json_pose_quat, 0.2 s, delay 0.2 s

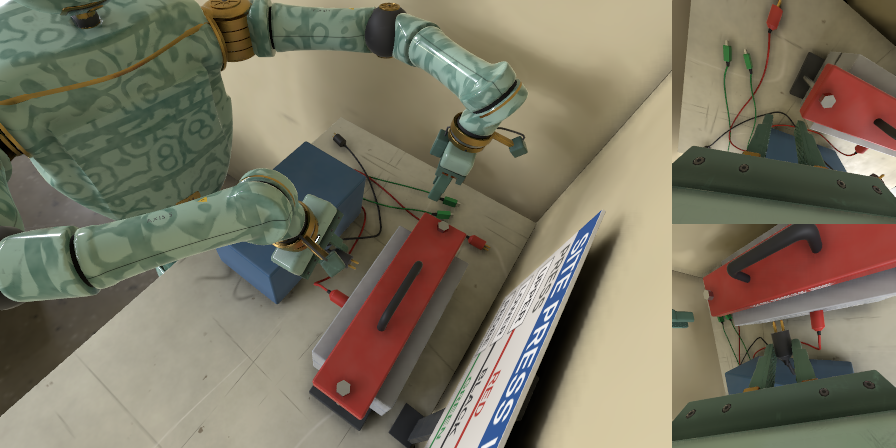R 541 102 192, 19 45 -87, 27 -88 -39, 22. L 561 349 190, -6 -13 -99, 42 -90 9, 31. Base. Camera 747 -110 742, -38 39 -84, 67 74 3
{"right": {"position": [0.541, 0.102, 0.192], "rotation": [0.218, -0.961, -0.113, -0.124], "gripper": 0.022}, "left": {"position": [0.561, 0.349, 0.190], "rotation": [0.057, 0.975, 0.211, -0.043], "gripper": 0.031}, "base": [0.000, 0.000, 0.000]}

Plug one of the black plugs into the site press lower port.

{"right": {"position": [0.558, 0.045, 0.173], "rotation": [0.036, -0.981, -0.109, -0.158], "gripper": 0.000}, "left": {"position": [0.579, 0.436, 0.130], "rotation": [0.002, 0.975, 0.218, -0.040]}}
